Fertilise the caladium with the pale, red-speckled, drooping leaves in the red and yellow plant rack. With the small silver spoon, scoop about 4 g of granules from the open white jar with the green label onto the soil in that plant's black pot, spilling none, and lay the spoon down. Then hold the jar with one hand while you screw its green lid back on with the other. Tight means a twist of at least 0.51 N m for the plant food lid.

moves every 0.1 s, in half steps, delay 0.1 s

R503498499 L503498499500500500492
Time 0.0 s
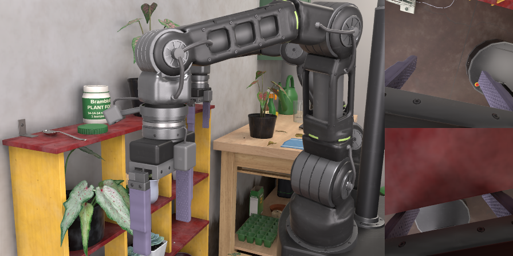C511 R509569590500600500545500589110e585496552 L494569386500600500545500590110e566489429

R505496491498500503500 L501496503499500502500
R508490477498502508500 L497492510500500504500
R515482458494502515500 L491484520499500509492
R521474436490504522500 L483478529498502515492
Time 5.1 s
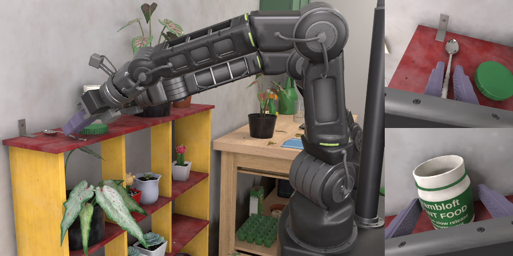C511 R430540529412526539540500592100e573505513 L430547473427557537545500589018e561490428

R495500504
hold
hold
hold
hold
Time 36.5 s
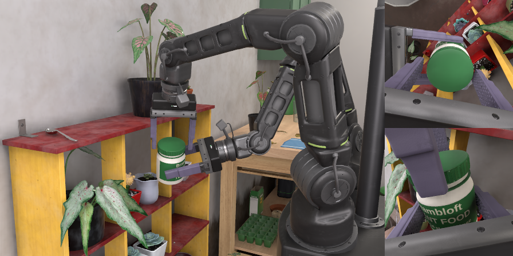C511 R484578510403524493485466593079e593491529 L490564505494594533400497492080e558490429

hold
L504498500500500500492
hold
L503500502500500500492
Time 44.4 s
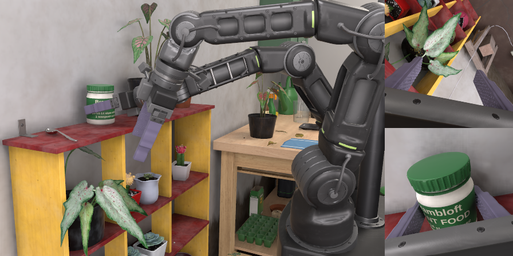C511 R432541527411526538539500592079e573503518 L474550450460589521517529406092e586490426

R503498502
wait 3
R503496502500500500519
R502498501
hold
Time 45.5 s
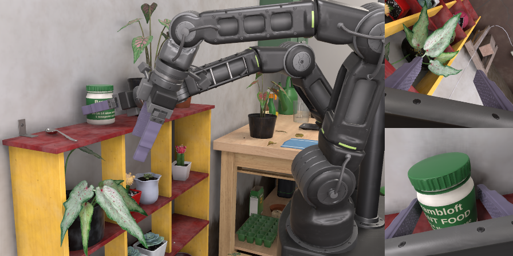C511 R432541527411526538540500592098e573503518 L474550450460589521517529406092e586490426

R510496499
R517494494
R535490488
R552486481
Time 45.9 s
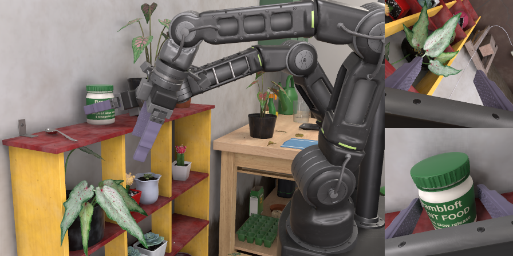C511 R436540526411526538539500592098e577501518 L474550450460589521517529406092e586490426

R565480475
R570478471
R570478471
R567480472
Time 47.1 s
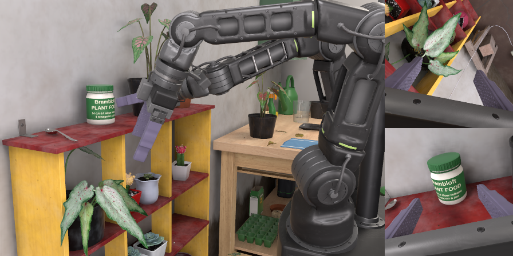C511 R459533516411526538540500592098e594492521 L474550450460589521517529406092e586490426

hold
hold
hold
hold
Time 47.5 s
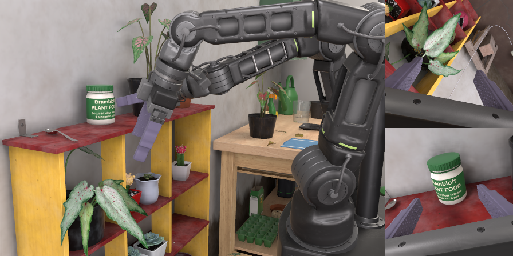C511 R459533516411526538540500592098e594492521 L474550450460589521517529406092e586490426

done
